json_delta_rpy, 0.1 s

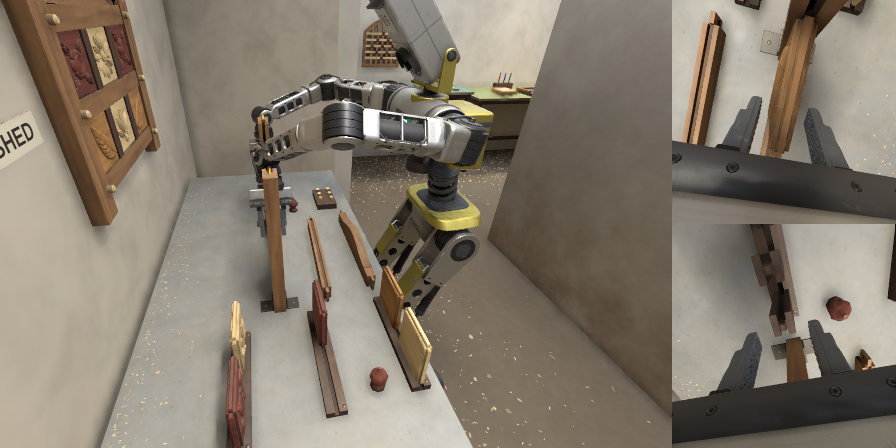R 499 -335 161, 0 0 -100, -100 0 0, 50. L 498 113 171, 0 37 -93, 100 1 0, 46. Base. Camera 509 929 695, -19 -83 -53, -98 21 3

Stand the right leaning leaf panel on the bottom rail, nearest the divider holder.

{"left": {"position": {"x": -0.4, "y": -0.3, "z": 4.2}}}
